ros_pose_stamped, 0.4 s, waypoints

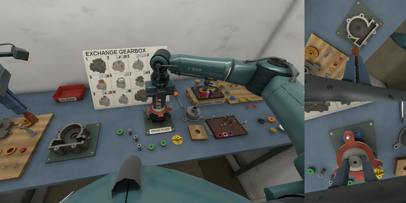R 472 -95 966, -1 0 -100, 1 -100 0, 27. L 391 328 1101, 1 0 -100, -91 -42 -1, 5. Base. Head -9 45. Camera 110 -12 1354, 70 -11 -70, -15 -99 0
right_pose: {position: {x: 0.4720, y: -0.0949, z: 0.9658}, orientation: {x: -1.000, y: -0.004, z: 0.006, w: 0.002}}
right_gripper: {position: 0.0271}
left_pose: {position: {x: 0.3912, y: 0.3281, z: 1.1014}, orientation: {x: -0.843, y: 0.539, z: -0.003, w: 0.001}}
left_gripper: {position: 0.0046}
base: {forward: 0.0000, left: 0.0000, turn_left: 0.000}
head: {pan: -0.149, tilt: 0.780}

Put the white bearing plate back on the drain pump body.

right_pose: {position: {x: 0.4719, y: -0.0949, z: 0.9545}, orientation: {x: -1.000, y: -0.004, z: 0.004, w: -0.001}}
right_gripper: {position: 0.0000}
left_pose: {position: {x: 0.3915, y: 0.3280, z: 1.1016}, orientation: {x: -0.843, y: 0.539, z: -0.004, w: 0.000}}
left_gripper: {position: 0.0000}
base: {forward: -0.0004, left: -0.0004, turn_left: 0.000}
head: {pan: -0.152, tilt: 0.780}
